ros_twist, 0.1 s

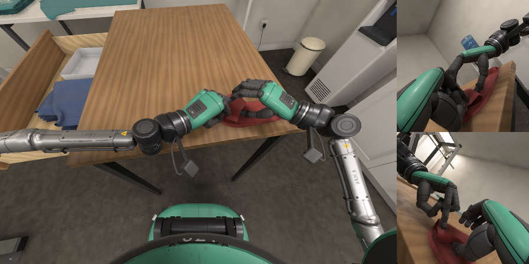R 447 -114 880, 41 65 -64, 34 54 77, 40, tips 15 19 124, 21 74 126, 4 74 125, -12 74 122, -27 76 110. L 423 -80 872, 41 -58 -70, -42 57 -71, 0, tips 21 -44 81, 17 -48 125, 6 -44 74, -10 -40 66, -22 -39 60. Base. Head 0 46. Camera 177 0 1185, 51 0 -86, 0 -100 0

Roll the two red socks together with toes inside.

right_twist: {linear: {x: 0.000, y: 0.006, z: 0.007}, angular: {x: 0.00, y: 0.00, z: 0.00}}
right_gripper: {position: 0.038}
right_thumb: {thumb_x: 0.000, thumb_y: 0.000, thumb_z: 0.000}
right_index: {index_x: 0.000, index_y: 0.000, index_z: 0.000}
right_middle: {middle_x: 0.000, middle_y: 0.000, middle_z: 0.000}
right_ring: {ring_x: 0.000, ring_y: 0.000, ring_z: 0.000}
right_little: {little_x: 0.000, little_y: 0.000, little_z: 0.000}
left_twist: {linear: {x: 0.000, y: 0.000, z: 0.000}, angular: {x: 0.00, y: 0.00, z: 0.00}}
left_gripper: {position: 0.000}
left_thumb: {thumb_x: 0.000, thumb_y: 0.000, thumb_z: 0.000}
left_index: {index_x: 0.000, index_y: 0.000, index_z: 0.000}
left_middle: {middle_x: 0.000, middle_y: 0.000, middle_z: 0.000}
left_ring: {ring_x: 0.000, ring_y: 0.000, ring_z: 0.000}
left_little: {little_x: 0.000, little_y: 0.000, little_z: 0.000}
cmd_vel: {linear: {x: 0.000, y: 0.000}, angular: {z: 0.00}}
head: {pan: 0.00, tilt: 0.00}
